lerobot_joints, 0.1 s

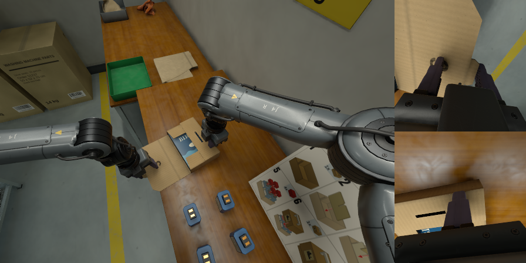R joints 105 1 -116 72 -70 22 31, 546 0 936, 0 0 -100, -76 -65 0, 0. L joints 108 55 -123 124 -59 -4 16, 418 237 890, 13 -15 -98, -64 74 -19, 57. Torso joints 377. Base. Head 9 57. Camera 230 11 1498, 54 9 -84, 15 -99 0
{"right_j1.pos": 104.9, "right_j2.pos": 0.9, "right_j3.pos": -115.6, "right_j4.pos": 71.9, "right_j5.pos": -70.2, "right_j6.pos": 21.8, "right_j7.pos": 31.3, "right_grip.pos": 0, "left_j1.pos": 108.2, "left_j2.pos": 55.4, "left_j3.pos": -123.0, "left_j4.pos": 124.0, "left_j5.pos": -58.8, "left_j6.pos": -4.2, "left_j7.pos": 15.6, "left_grip.pos": 61, "t1.pos": 377.4, "forward.pos": 0.0, "left.pos": 0.0, "turn_left.pos": 0.0, "pan.pos": 8.9, "tilt.pos": 56.7}

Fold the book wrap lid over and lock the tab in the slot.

{"right_j1.pos": 104.2, "right_j2.pos": 1.0, "right_j3.pos": -115.8, "right_j4.pos": 72.2, "right_j5.pos": -69.6, "right_j6.pos": 21.5, "right_j7.pos": 31.4, "right_grip.pos": 0, "left_j1.pos": 108.6, "left_j2.pos": 50.2, "left_j3.pos": -122.3, "left_j4.pos": 121.4, "left_j5.pos": -62.6, "left_j6.pos": -1.1, "left_j7.pos": 18.7, "left_grip.pos": 59, "t1.pos": 376.8, "forward.pos": 0.0, "left.pos": -0.1, "turn_left.pos": 0.0, "pan.pos": 8.9, "tilt.pos": 56.7}
